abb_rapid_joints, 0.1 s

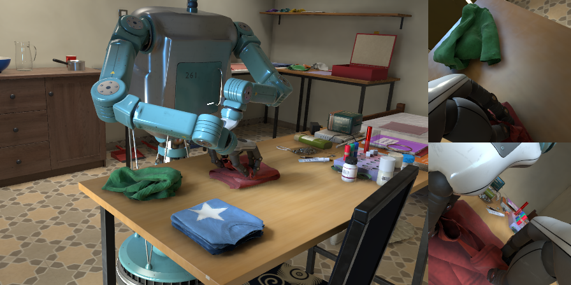R joints 57 38 -62 79 113 -56 -75, 505 -106 40, 1 34 -94, 3 94 34, 1, tips 15 43 122, 18 59 125, 4 58 124. L joints 65 -3 -75 82 56 -83 -14, 398 -104 40, 1 34 -94, 3 94 34, 0, tips 15 -46 122, 24 -52 125, 3 -54 125. Torso joints 251. Base. Camera 1250 -905 440, -72 64 -28, 66 75 4
T_ROB_R: MoveAbsJ [56.9,38.1,-61.5,79.3,112.9,-56.0,-74.7], vmax, fine, tool0;
T_ROB_R: g_MoveTo 0.7;
T_ROB_R: Set_thumb [15.1,42.9,121.7];
T_ROB_R: Set_index [17.5,59.3,124.7];
T_ROB_R: Set_middle [4.1,57.7,123.8];
T_ROB_L: MoveAbsJ [64.5,-3.5,-74.9,81.8,56.1,-82.5,-14.4], vmax, fine, tool0;
T_ROB_L: g_MoveTo 0.0;
T_ROB_L: Set_thumb [14.9,-45.6,121.8];
T_ROB_L: Set_index [24.2,-52.0,124.7];
T_ROB_L: Set_middle [3.3,-54.0,124.7];
Set_torso [251.4];
Set_base [0.0,0.0,0.0];

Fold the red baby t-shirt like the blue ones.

T_ROB_R: MoveAbsJ [56.9,38.1,-61.5,79.2,112.9,-56.0,-74.8], vmax, fine, tool0;
T_ROB_R: g_MoveTo 0.0;
T_ROB_R: Set_thumb [18.1,60.9,113.7];
T_ROB_R: Set_index [19.5,42.3,118.7];
T_ROB_R: Set_middle [4.1,51.7,121.8];
T_ROB_L: MoveAbsJ [65.5,-3.2,-76.1,81.8,57.2,-81.5,-13.8], vmax, fine, tool0;
T_ROB_L: Set_thumb [18.7,-68.3,109.9];
T_ROB_L: Set_index [19.2,-35.0,115.8];
T_ROB_L: Set_middle [4.5,-44.6,119.9];
